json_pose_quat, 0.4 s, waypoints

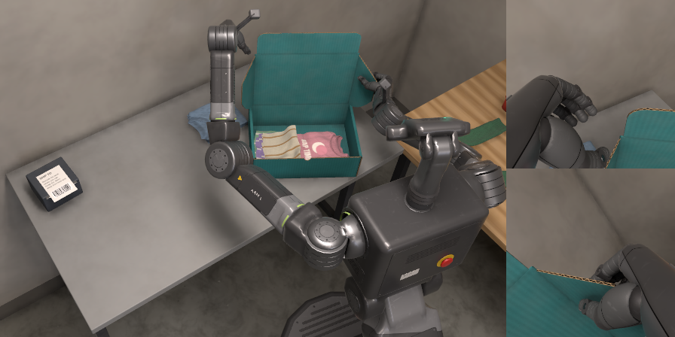R 546 -187 254, 91 27 -31, 28 -96 0, 0, tips 14 40 124, 20 53 125, 5 53 125, -13 52 121, -29 50 109. L 679 161 387, 9 -53 -84, -100 -8 -5, 42, tips 15 -18 124, 21 -75 125, 4 -75 125, -13 -76 121, -28 -77 110. Base. Camera -538 682 1560, 54 -26 -80, -39 -92 3
{"right": {"position": [0.546, -0.187, 0.254], "rotation": [0.082, -0.800, -0.117, -0.582], "gripper": 0.000, "thumb": [0.014, 0.040, 0.124], "index": [0.020, 0.053, 0.125], "middle": [0.005, 0.053, 0.125], "ring": [-0.013, 0.052, 0.121], "little": [-0.029, 0.050, 0.109]}, "left": {"position": [0.679, 0.161, 0.387], "rotation": [0.172, 0.702, -0.655, 0.222], "gripper": 0.042, "thumb": [0.015, -0.018, 0.124], "index": [0.021, -0.075, 0.125], "middle": [0.004, -0.075, 0.125], "ring": [-0.013, -0.076, 0.121], "little": [-0.028, -0.077, 0.110]}, "base": [0.000, 0.000, 0.000]}

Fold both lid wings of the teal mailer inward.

{"right": {"rotation": [0.083, -0.801, -0.117, -0.582], "thumb": [0.018, 0.065, 0.113], "index": [0.020, 0.036, 0.117], "middle": [0.004, 0.049, 0.123], "ring": [-0.012, 0.050, 0.120], "little": [-0.029, 0.049, 0.109]}, "left": {"position": [0.683, 0.127, 0.383], "rotation": [0.146, 0.625, -0.751, 0.157]}}
